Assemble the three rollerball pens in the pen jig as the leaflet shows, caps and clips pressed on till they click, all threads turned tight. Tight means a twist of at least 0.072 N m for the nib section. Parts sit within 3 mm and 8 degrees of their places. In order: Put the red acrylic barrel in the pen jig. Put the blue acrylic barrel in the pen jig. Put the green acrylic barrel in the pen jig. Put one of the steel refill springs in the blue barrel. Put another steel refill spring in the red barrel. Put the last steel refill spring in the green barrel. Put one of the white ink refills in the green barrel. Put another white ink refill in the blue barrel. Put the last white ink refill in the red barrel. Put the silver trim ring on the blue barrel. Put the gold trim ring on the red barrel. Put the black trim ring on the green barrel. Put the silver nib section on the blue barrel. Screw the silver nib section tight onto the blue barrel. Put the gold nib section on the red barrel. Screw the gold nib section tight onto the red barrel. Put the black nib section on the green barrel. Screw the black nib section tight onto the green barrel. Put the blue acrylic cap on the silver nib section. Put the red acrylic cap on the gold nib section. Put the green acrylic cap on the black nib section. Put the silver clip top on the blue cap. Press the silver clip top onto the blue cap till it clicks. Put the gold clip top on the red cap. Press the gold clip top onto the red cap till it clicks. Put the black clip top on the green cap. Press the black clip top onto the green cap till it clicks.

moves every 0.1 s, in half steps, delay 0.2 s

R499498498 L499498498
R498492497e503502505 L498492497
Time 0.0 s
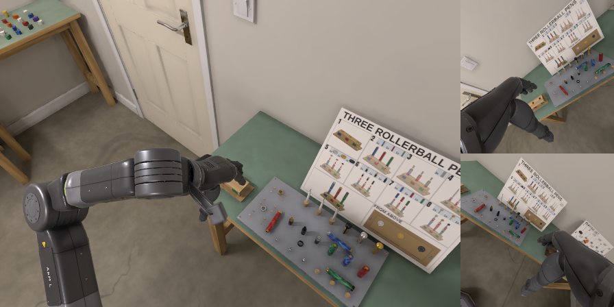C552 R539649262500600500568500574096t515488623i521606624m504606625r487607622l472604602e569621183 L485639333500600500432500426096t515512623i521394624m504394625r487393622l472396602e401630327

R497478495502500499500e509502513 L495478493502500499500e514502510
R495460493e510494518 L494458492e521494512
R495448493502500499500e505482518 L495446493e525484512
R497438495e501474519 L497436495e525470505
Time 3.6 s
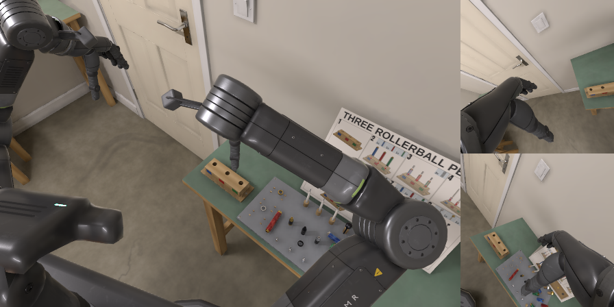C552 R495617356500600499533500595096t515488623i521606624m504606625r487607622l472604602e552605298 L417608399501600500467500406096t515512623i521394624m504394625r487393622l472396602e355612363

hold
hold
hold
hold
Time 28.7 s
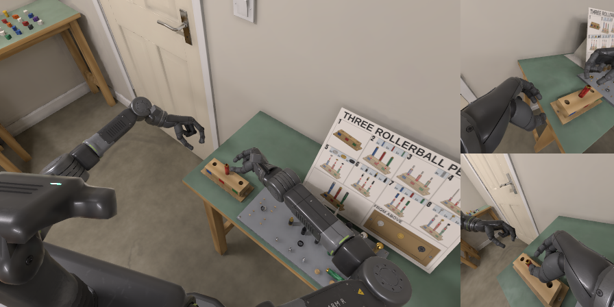C552 R492691392424561523529500596010t515529624i515564626m507544567r490541558l479540553e560660290 L456701423543575449423500436030t515475624i523431625m506431625r490460566l479461560e372666369

R589492422493518478500m500500505r500500504l501500502
R591496421493518478500m500500502r500500502
R591496421493516478500m500500502r500500502
R589498422493516478500l500500502
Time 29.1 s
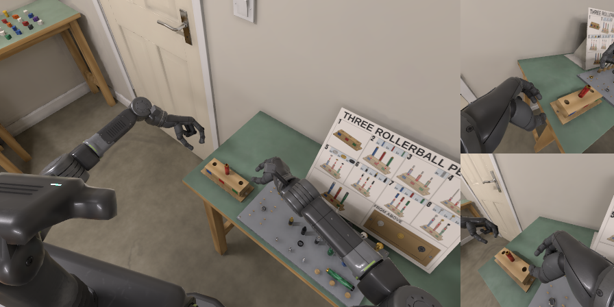C552 R509689379437572529541499591011t515528624i515566626m506543573r490540565l479539557e567652275 L456701423542575449423500436030t515475624i523431625m506431625r490460566l479461560e372666369

R591496421493518478500
R589496422491518480500
R589496422491516480500
R589498422489516481500
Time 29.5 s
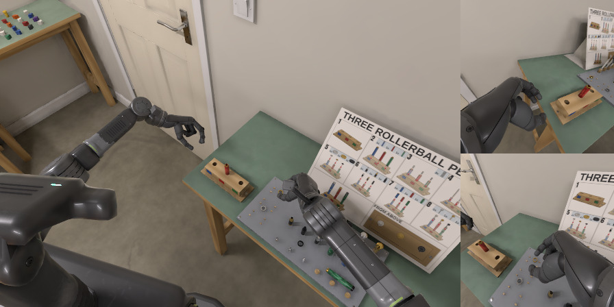C552 R528689364451581532551497586011t515528624i515566626m506543574r490540566l478539559e569643257 L456701423542575449423500436030t515475624i523431625m506431625r490460566l479461560e372666369

R589498422488516482500
R591496423486518480500
R591498423486518480500
R589502424488518479500
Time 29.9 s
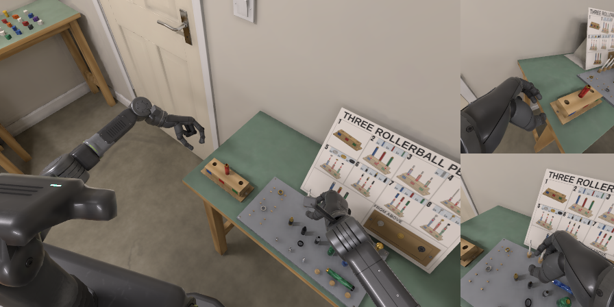C552 R546689349465589530560496580011t515528624i515566626m506543574r490540566l478539559e567633240 L456701423542575449423500436030t515475624i523431625m506431625r490460566l479461560e373666369

R582510429489516481500e477472453
R559528448491514484500
R531542471492510488500
R510544490
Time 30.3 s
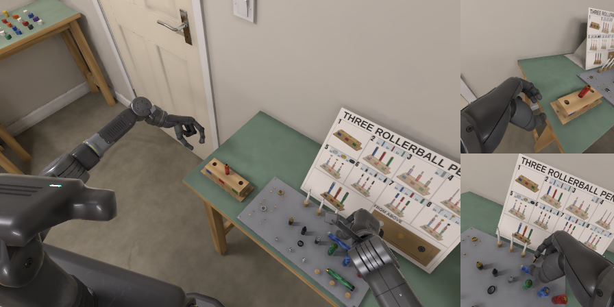C552 R564691335481594526568494573011t515528624i515566626m506543574r490540566l478539559e563625229 L456701423542575449423500436030t515475624i523431625m506431625r490460566l479461560e373666369

R502532499498502497500
R499518498
hold
hold
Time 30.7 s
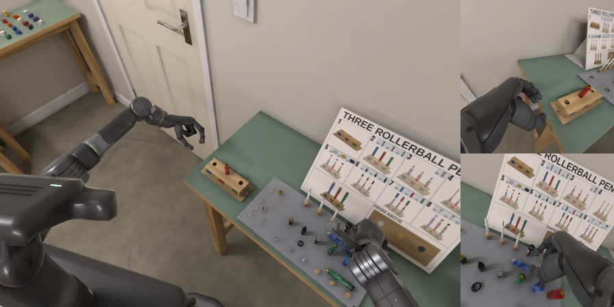C552 R567699333485596524570493571011t515528624i515566626m506543574r490540566l478539559e563626229 L456701423542575449423500436030t515475624i523431625m506431625r490460566l479461560e373666369

hold
hold
R495508503497500502500
R495518506493500505500
R496536505
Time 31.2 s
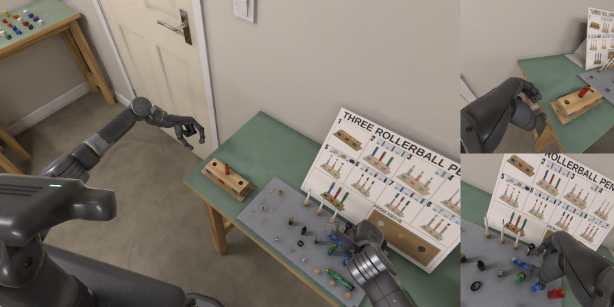C552 R567699332485596524570493571011t515528624i515566626m506543574r490540566l478539559e563626229 L456701423542575449423500436030t515475624i523431625m506431625r490460566l479461560e373666369

R498544501
R497546499
R499536498500500500500
R497526499
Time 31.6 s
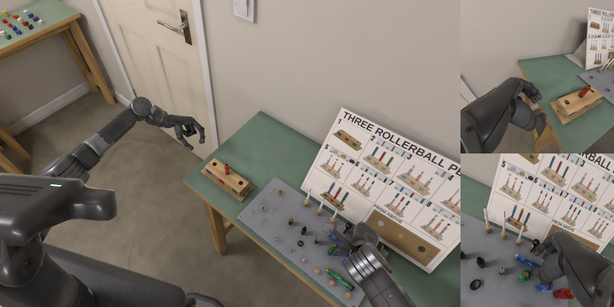C552 R567707333483596522570496571011t515528624i515566626m506543574r490540566l478539559e564629233 L456701423542575449423500436030t515475624i523431625m506431625r490460566l479461560e373666369

R497516499
hold
hold
hold
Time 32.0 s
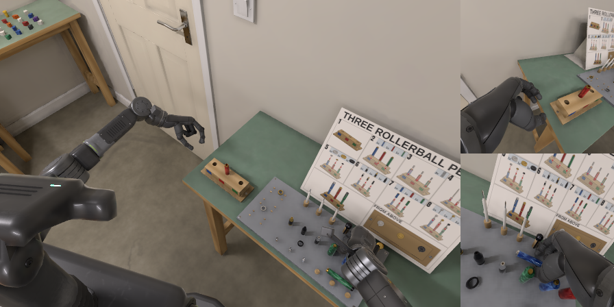C552 R566712333483596522570497571011t515528624i515566626m506543574r490540566l478539559e565631235 L456701423542575449423500436030t515475624i523431625m506431625r490460566l479461560e373666369

Rt499503501i500495500
hold
Rt499504500i500494500
Rt500506500i501494500
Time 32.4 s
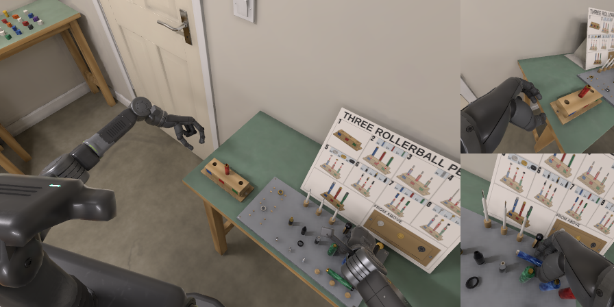C552 R566712333483596522570497571009t516529624i515564626m506543574r490540566l478539559e565631235 L456701423542575449423500436030t515475624i523431625m506431625r490460566l479461560e373666369

Rt500506500i501494500
Rt500503500
Rt500505498i501495498r500500499
Rt500509496i501491496m500500497r500500497l501501498
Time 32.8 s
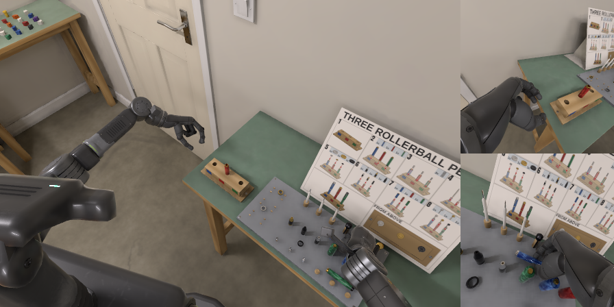C552 R566712333483596521571497571004t516532625i516559626m506543574r490540566l478539559e565631235 L456701423542575449423500436030t515475624i523431625m506431625r490460566l479461560e373666369

Rt501513495i502488495
Rm500500497r500500497l501501497
Rm500500497r500500497
Rt500511497m500500497l500500498
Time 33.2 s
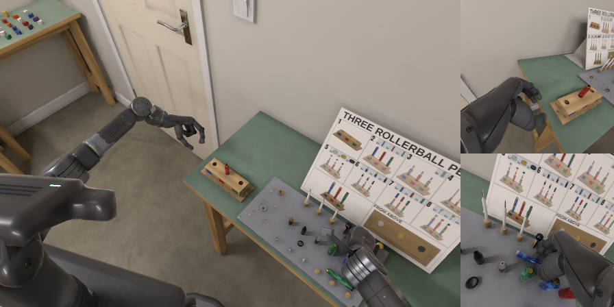C552 R566712333483596521571497571002t516533624i516557625m506544572r490540564l479540557e565631235 L456701423542575449423500436030t515475624i523431625m506431625r490460566l479461560e373666369

Rm500500497r500500497l500500498
Rt500510497i501490497m500500497l500500498
R499492498t500511497m500500497r500501497l500501498
R499478498i501489496m500500497r500501497l500501498
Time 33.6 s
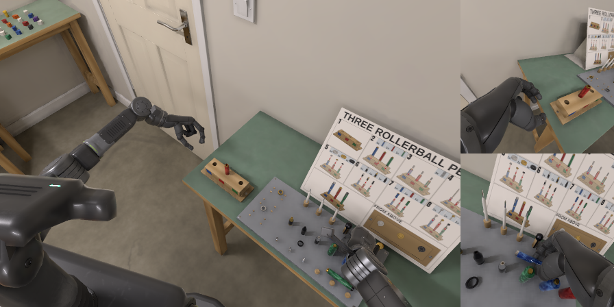C552 R566712333483596521571497571002t516533624i516557625m506544568r490540561l479540555e565631235 L456701423542575449423500436030t515475624i523431625m506431625r490460566l479461560e373666369

R499464498t501510498i502491497m500500497l500501498
R497454499t501506498i501494498r500501498
R497452499t501506499i500496499m500501499r500501500
R497452499i500496499m500500501l501500501
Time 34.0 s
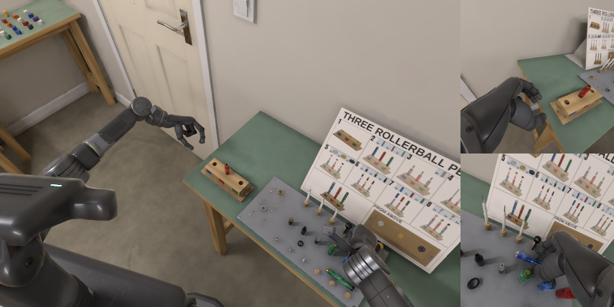C552 R567708333483596521571497571003t515533624i516557625m506544565r490541557l478541552e565630234 L456701423542575449423500436030t515475624i523431625m506431625r490460566l479461560e373666369

R498450501499500498500m500500502r500500502
R495444503497498495500i501494498l500499502
R479442515492492491500
R458444531486486483500
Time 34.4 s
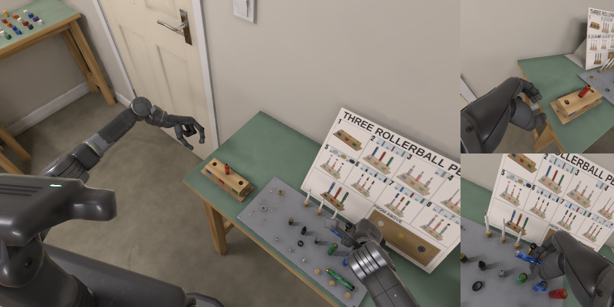C552 R567699333484596521571497571003t515533625i516558626m506544565r490542558l479541553e564627231 L456701423542575449423500436030t515475624i523431625m506431625r490460566l479461560e373666369

R434452548481482476500m500500501
R418466561478480471500t502506498
R410476567477480470500t502507498i501493498
R407482569477480470500t501508497i501492497m500500499r500501499l501501499e519566647
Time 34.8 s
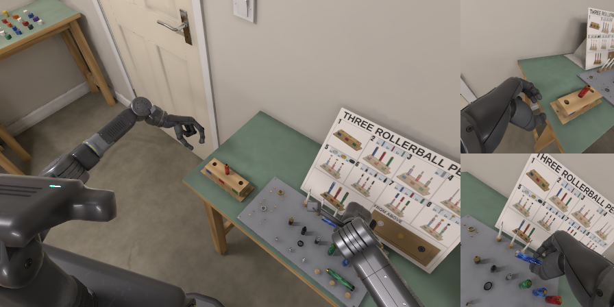C552 R558689339494599511563496577003t515533625i516558626m506544566r490542559l478540554e566630237 L456701423542575449423500436030t515475624i523431625m506431625r490460566l479461560e373666369

R408480568478480471500t501509497i502491497m500501498r499501498l501501498
R408480568478480471500t500508498i501492498m500500497
R407482566480480470500t501507498i501494498m500501498
R406484564483480468500t500505499i500495499m500499500
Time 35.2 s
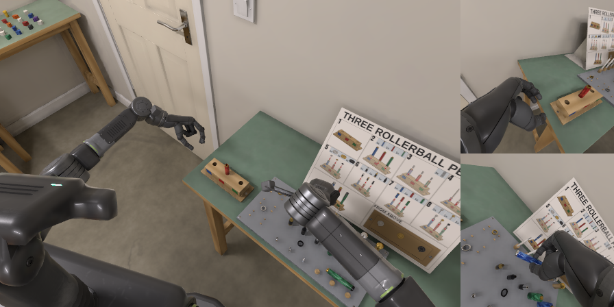C552 R542686352513599496551497586003t516533624i516558625m506545565r490542558l479541552e569643264 L456701423542575449423500436030t515475624i523431625m506431625r490460566l479461560e373666369

R408484563485480467500m500500502r500500501l500500501
R406484564486480466500e433500643
R408484563486480466500r500499502l500499502e425486634
R406484564488478465500e419458626
